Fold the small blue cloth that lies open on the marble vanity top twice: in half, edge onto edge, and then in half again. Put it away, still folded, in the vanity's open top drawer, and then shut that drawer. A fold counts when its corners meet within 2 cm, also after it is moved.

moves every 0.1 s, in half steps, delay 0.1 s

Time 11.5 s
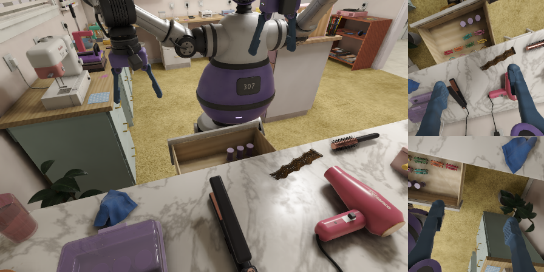C538 R451568380500600500403500477100e414509451 L545544397500600500597500524100e606503447

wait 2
R494500500
R485498497499500498500
R476498497496498495500
R468500496496498495500e484512516
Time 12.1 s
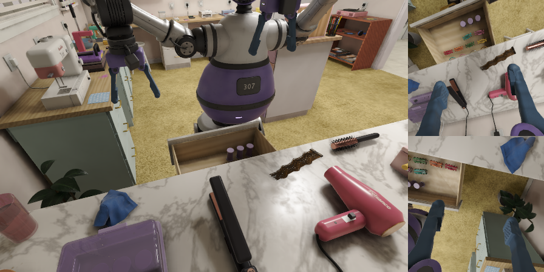C538 R449568380501600499403501476100e414510452 L545544397500600500597500524100e606503447

R458502496496498495500e484512519
R452502496495496494500e478522521
R445506497495494491500e474530522
R439512496494492490500e472536523
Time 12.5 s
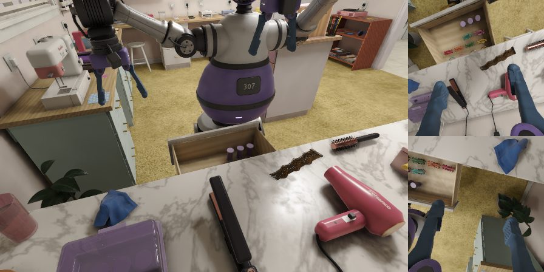C538 R440568379506600496404505474100e409514456 L545544397500600500597500524100e606503447

R436518496492492491500e471542525
R438524498492490491500e471548522
R441532498492486488500e473554518
R445542497492484488500
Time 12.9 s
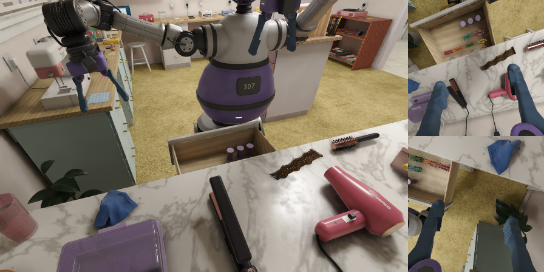C538 R426573378515598491407511466100e403524461 L545544397500600500597500524100e606503447

R451552494492480488500
R461560491492476488500e482570500
R473568486492474488500e487572490
R488572479491470489500e493572482
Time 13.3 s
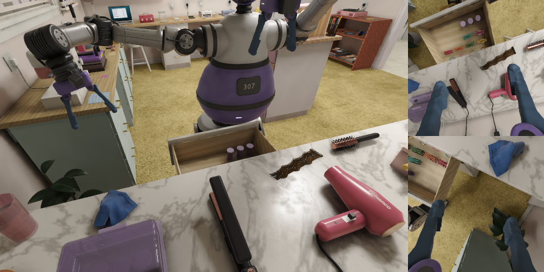C538 R416587376529595489417519448100e397542462 L545544397500600500597500524100e606503447

R502574475489464491500e497574471
R518572469489460491500e507572462
R533570462489456493500e513566453
R545566457487452498500e520556444
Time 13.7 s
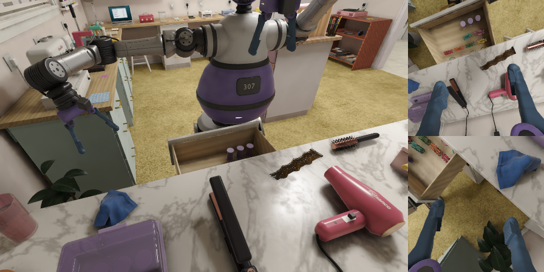C538 R418601371538592491434520427100e398554457 L545544397500600500597500524100e606503447

R557554449486450499500e528544437
R566542445484446500500e536534431
R572530442483444504500e542524428
R573520441481442508500e546510427
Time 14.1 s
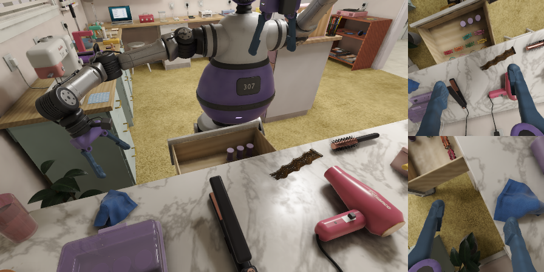C538 R431612359541591497469511406100e404565443 L545544397500600500597500524100e606503447

R567510443479440510500e546492430
R554506449481440511500e545482436
R530506459482442513500e538476452
R508508467483446514500e532474460
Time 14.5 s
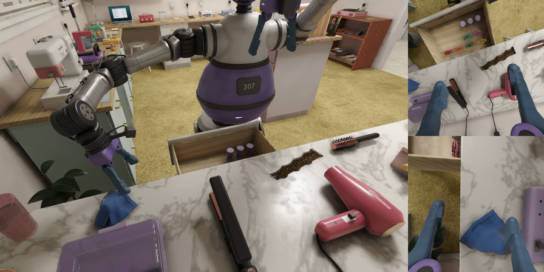C538 R444615347534594502514497401100e414564428 L545544397500600500597500524100e606503447

R491506471484450516500e527474467
R482502473486454514500e524472472
R478494474487456516500e522468476
R474488475487458516500e520468480 Le501498502
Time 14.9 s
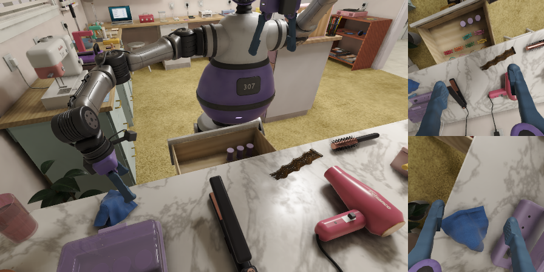C538 R442615341523597502550490414100e421559420 L545544397500600500597500524100e606503447

R469484476490462516500e521470485
R468480477492466515500e520472486
R468476480492468515500e515470490
R470474483492472515500e510470494
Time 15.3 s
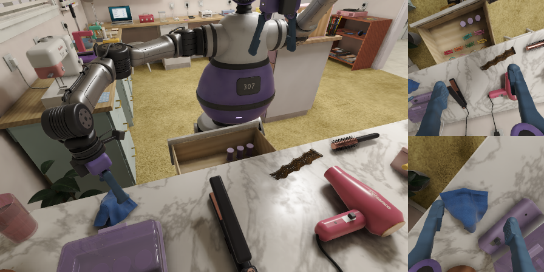C538 R435611336511599500573492432100e426552416 L545544397500600500597500524100e606503447

R471474485493476514500e510474494
R474476485495480512500e512478492
R477478488495484510500
R482482491498488507500
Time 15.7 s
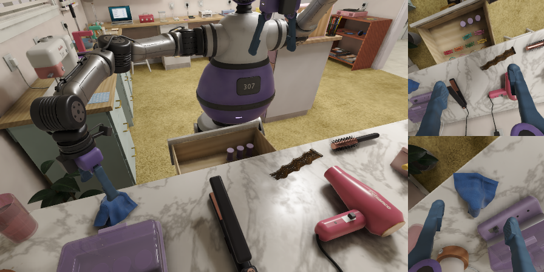C538 R429606332502600496585497447100e428546415 L545544397500600500597500524100e606503447

R486488493500492506500
R493494495498494504500
R497496500
R498498501
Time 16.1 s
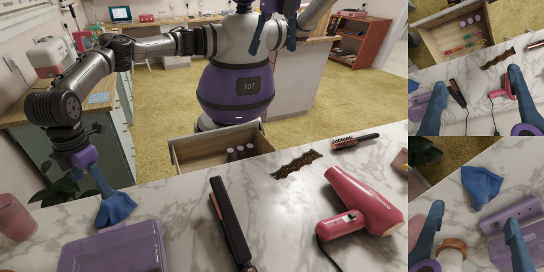C538 R427603331498600495588499452100e429545414 L545544397500600500597500524100e606503447

hold
hold
R508518512503500500489
R515536524504502499470e482500515
R521552534504502499500
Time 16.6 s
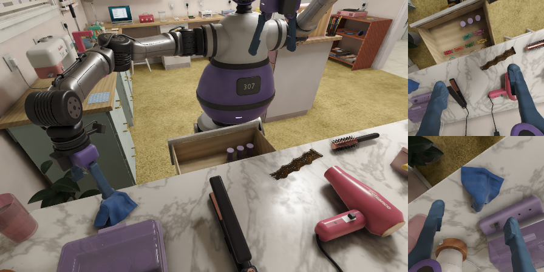C538 R427604332498600496588499452098e428545415 L545544397500600500597500524100e606503447

R525560539506502498480
R523560533
R517550523503500497500
R510542515
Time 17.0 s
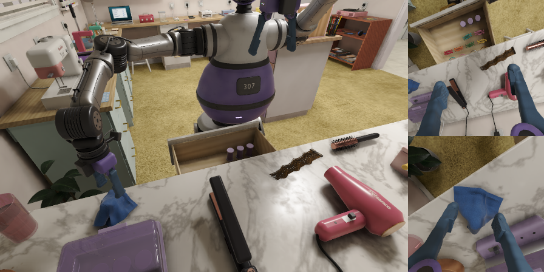C538 R432617340499600499587500451059e423548419 L545544397500600500597500524100e606503447

R505540509
R501538504
R501538502
R502536499
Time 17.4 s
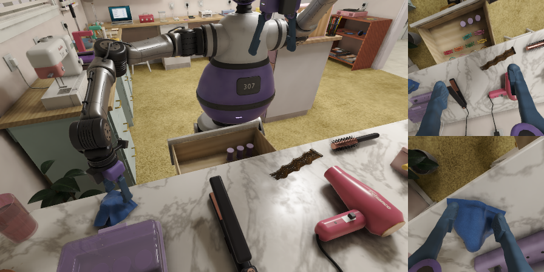C538 R434626342500600500587500451059e422551419 L545544397500600500597500524100e606503447

R502532499e508508494
R500520500
hold
hold
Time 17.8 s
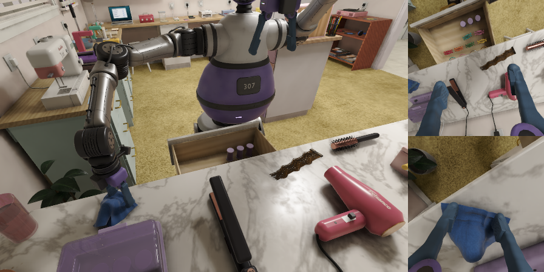C538 R434631342500600499587500451059e423553418 L545544398500600500597500524100e606503447

R518508503503512500504
R535506504502522499507
R542506504500526500500
R542506504500526500509
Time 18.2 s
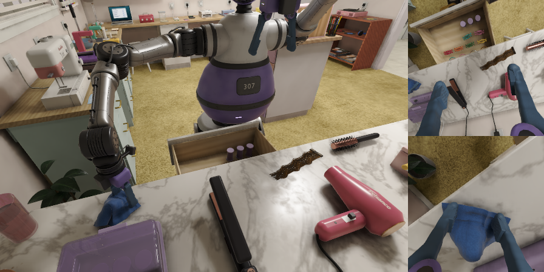C538 R437631342500600500583500444060e424552417 L545544397500600500597500524100e606503447

R545506504502526499500
R545506504502526499504
R544506502500526500500e514494488
R542506504500526500504e514488491
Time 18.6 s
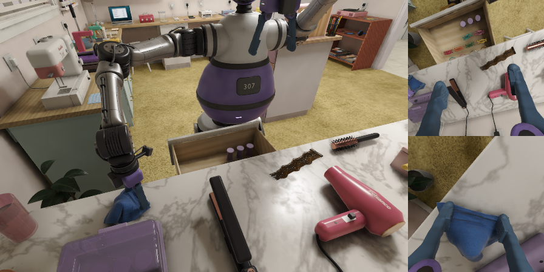C538 R447631343500600500570500429071e426552416 L545544397500600500597500524100e606503447

R544506505502526499500
R545506504502526499503
R544506502500526500500
R544506502500526500504
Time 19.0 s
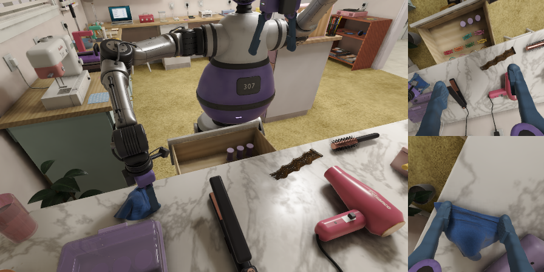C538 R456631343500600500555500416078e429550414 L545544397500600500597500524100e606503447

R544506502502526499500
R544506505502526499503
R544506505500526500500
R541504505500524500500
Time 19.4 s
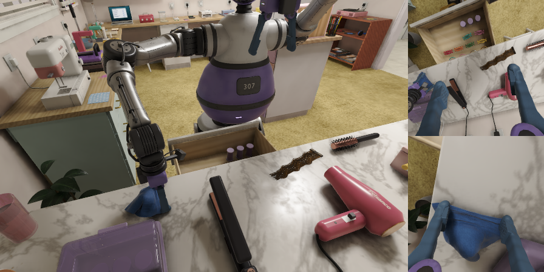C538 R465631344500600500538500407084e432550412 L545544397500600500597500524100e606503447

R525488502500516500500e512488492
R508470501e501478502
R496452498
R485446494500500500507
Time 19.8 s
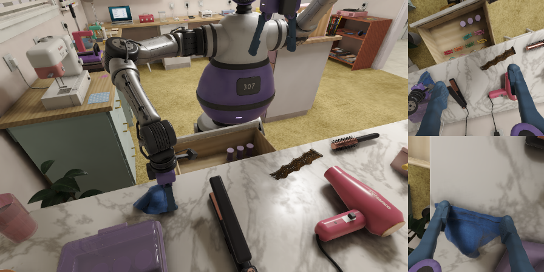C538 R471628344500600500526500404085e434547411 L545544397500600500597500524100e606503447

R467450489502498499500
R450456484502498499510
R440462482500498500500
R440466482
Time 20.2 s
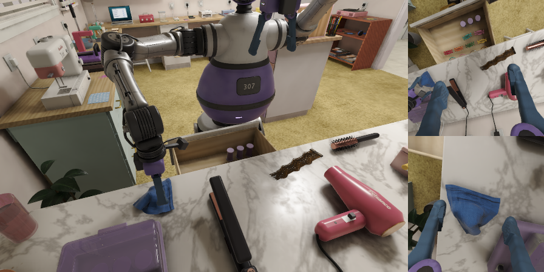C538 R464618342500600501527500404098e431544413 L545544397500600500597500524100e606503447

R452474486500498500500
R467482492e498492501
R483492496
hold
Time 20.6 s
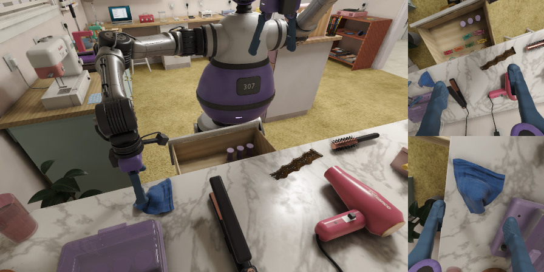C538 R453612339501600501528500404098e429543414 L545544397500600500597500524100e606503447

hold
hold
R507512499500488500485
R513524500500476500460
R516536500500470500500
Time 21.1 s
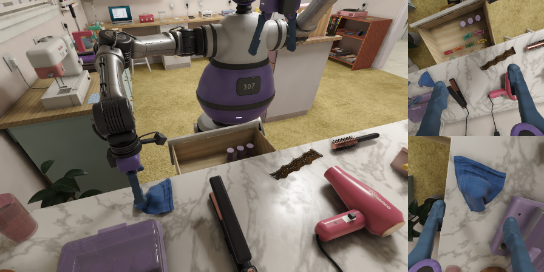C538 R453612339501600500532500405098e430543414 L545544397500600500597500524100e606503447

R516542500500468500468
R513542500498478501500
R507540499
R503540500500498500500
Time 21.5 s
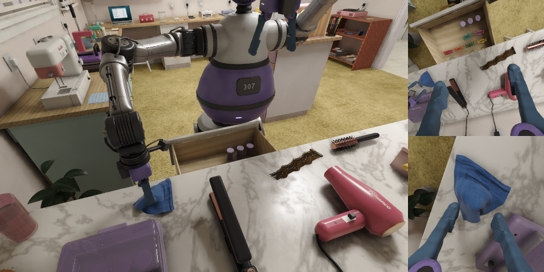C538 R456621339500600500551500414056e431547413 L545544397500600500597500524100e606503447

R500540500e509510492
R500538500e506512495
R500530500500502500511e506512495
R501520502500504500500
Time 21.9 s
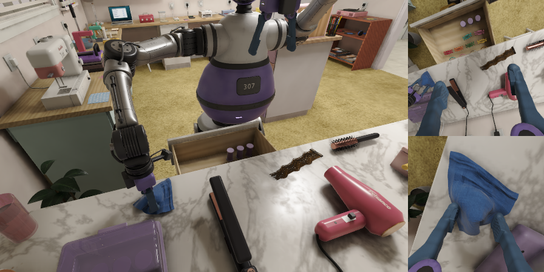C538 R457629339500600500551500414056e433550411 L545544397500600500597500524100e606503447

R501506502500504500522
R503508503500504500500
R503506503500506500513
R503506503500506500500
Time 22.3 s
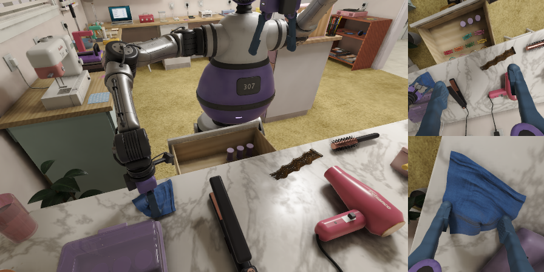C538 R457631339500600500549500413078e433551411 L545544397500600500597500524100e606503447

R503506500500506500512
R504508502500506500500
R504502502500506500500
R501488502
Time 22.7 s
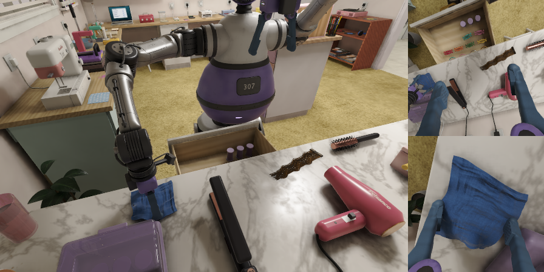C538 R458632339500600500545500411100e433551411 L545544397500600500597500524100e606503447

R500468500
R497450500
R492440499500504500500
R482438494502514499500
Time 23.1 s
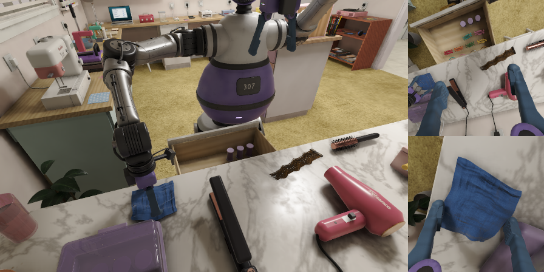C538 R458626339500600500544500410100e432548412 L545544397500600500597500524100e606503447

R475442492502522499500e497476505
R475454492500520500500e498478504
R479466494500514500500
R489484496500508500500
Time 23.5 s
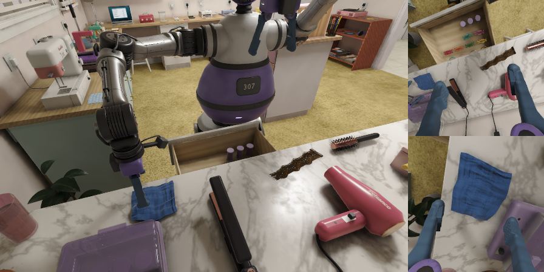C538 R453613338500600500532500405100e430544414 L545544397500600500597500524100e606503447

R497496500
hold
R500500500
R502500499501502502500
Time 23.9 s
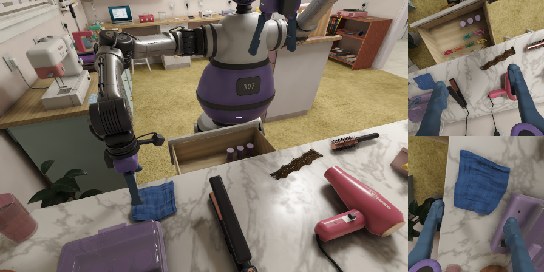C538 R452611338501600500528500404100e430543414 L545544397500600500597500524100e606503447

R503502497501512502500
R505504496500522500493
R508506494500534500500
R511508491500544500489
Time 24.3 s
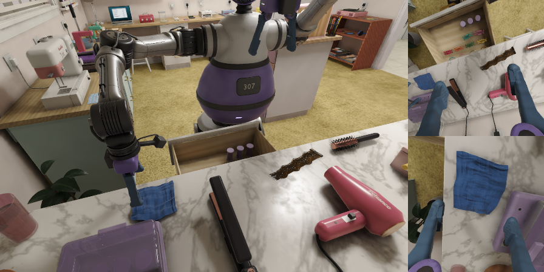C538 R452612337500600500517500401100e432543413 L545544397500600500597500524100e606503447

R512510490500550500500
R511510491500552500495e517498489
R511508491500552500500
R509506489500552500496
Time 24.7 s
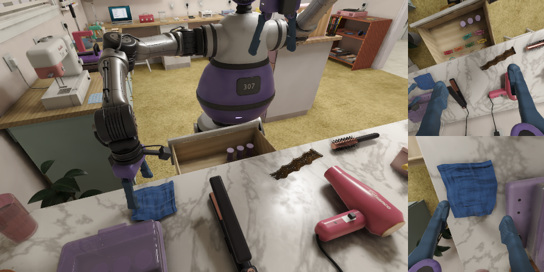C538 R455614335500600501484501401084e434544411 L545544397500600500597500524100e606503447

R512510490500552500500
R512510490498552501495
R511508491498552501500
R511508491500550500496e518500490
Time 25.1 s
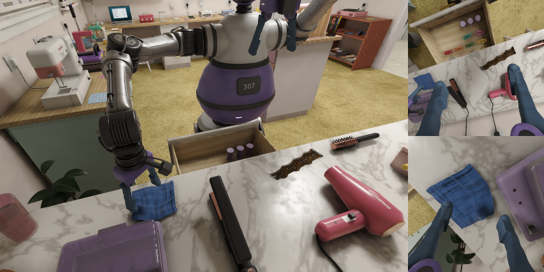C538 R457615333500600500446500416075e437545409 L545544397500600500597500524100e606503447

R509510492500552500500e516500491
R509510492500552500495e515498496
R508510494500552500500
R508508494499550498497
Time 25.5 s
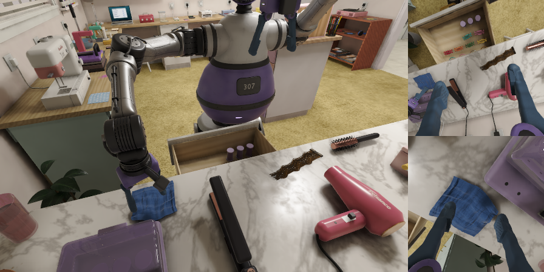C538 R459618331500600500418500443066e441545407 L545544397500600500597500524100e606503447

R506510495500544500500
R506512495500534500500
R508522494500518500500
R508532494500506500500
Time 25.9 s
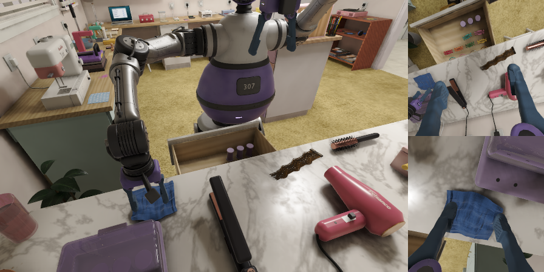C538 R461620330500600500404500473063e443546406 L545544397500600500597500524100e606503447

R506538495
R503538497
R499536498
R500532500500500500509
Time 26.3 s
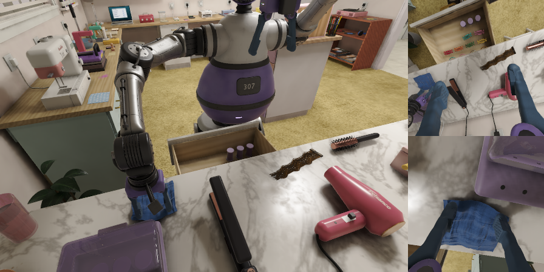C538 R462628329500600500403500476063e446552404 L545544397500600500597500524100e606503447

R502520499500498500500
R503506497500496500518
R502508499500494500500
R502506499500494500510
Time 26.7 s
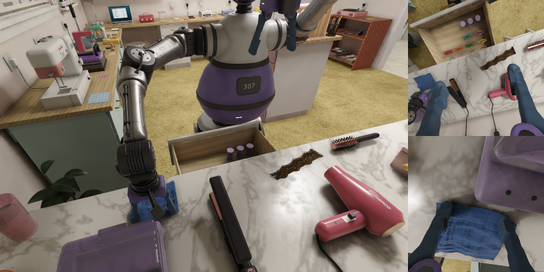C538 R462631328500600500403500474081e447554404 L545544397500600500597500524100e606503447

R502508499
R503506497500496500510
R503508497500494500500
R502502496500494500500
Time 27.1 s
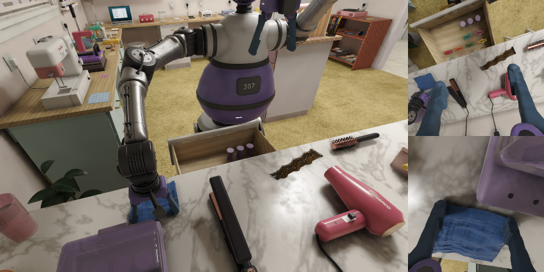C538 R463632328500600500404500471100e448554404 L545544397500600500597500524100e606503447

R500488497
R500468500
R494448505
R489444509500496500500
